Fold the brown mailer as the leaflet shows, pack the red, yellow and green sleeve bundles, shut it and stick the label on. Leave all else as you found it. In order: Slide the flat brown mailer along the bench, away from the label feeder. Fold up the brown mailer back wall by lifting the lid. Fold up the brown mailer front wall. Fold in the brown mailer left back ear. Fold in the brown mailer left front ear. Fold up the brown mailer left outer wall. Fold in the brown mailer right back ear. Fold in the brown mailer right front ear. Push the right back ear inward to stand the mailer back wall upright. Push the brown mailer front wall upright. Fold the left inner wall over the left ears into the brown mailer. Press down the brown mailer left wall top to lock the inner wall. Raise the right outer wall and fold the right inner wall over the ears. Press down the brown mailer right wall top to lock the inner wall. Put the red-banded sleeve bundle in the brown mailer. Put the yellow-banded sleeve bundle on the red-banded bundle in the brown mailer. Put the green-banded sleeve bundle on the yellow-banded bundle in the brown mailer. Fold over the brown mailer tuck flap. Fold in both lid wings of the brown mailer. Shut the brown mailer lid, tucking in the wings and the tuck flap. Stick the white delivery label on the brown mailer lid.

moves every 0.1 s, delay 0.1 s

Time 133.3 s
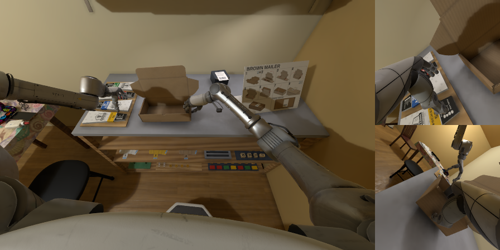C553 R505649390473593524404475490016t516537633i523569635m507568634r488567631e582605306 L400640397501600500496500400091t510502634i525395636m507395636r488395632e368536306 E505553

R506481501494505498500t497480500i502518499m500512501r500512501
R509490503491508497500t497484500i501512500m500510501r500511501
R510495504490510496500t499492500m500508501r500509500
R510498503489511496500t500499500i500500501m500505500
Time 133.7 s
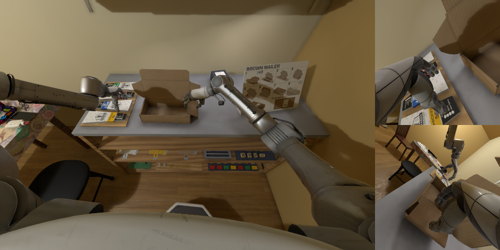C553 R508640392479596516402478502060t512512634i525590635m507585635r488585632e585600309 L400640398500600500496500400091t510502634i525395636m507395636r488395632e368536307 E505553

R509498503489511496500
R508498503491509496500i500498500
R505499501494506497500i500499500
R503499499497503499500
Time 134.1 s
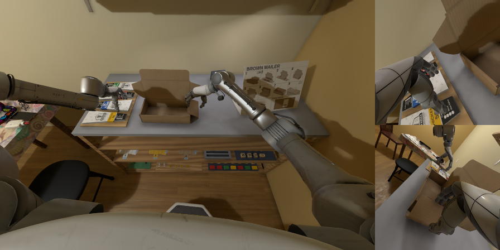C553 R512639393486599505403485518061t512512634i525589635m507589635r488589631e584597311 L400640398500600500496500400091t510502634i525395636m507395636r488395632e368536307 E505553

hold
R501499499
hold
hold
hold
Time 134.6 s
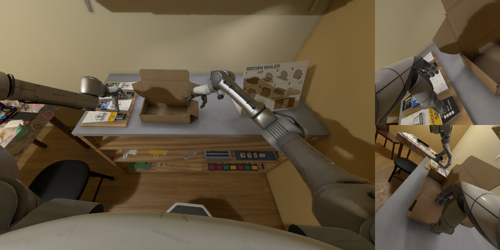C553 R512640393487599503403486521060t512512634i525589635m507589635r488589631e584597311 L400640398500600500496500400091t510502634i525395636m507395636r488395632e368536307 E505553

R502498498
R503498497
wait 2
L501498498t500502500
L503497497500504500500t500498500i500503500m500503500r500503500
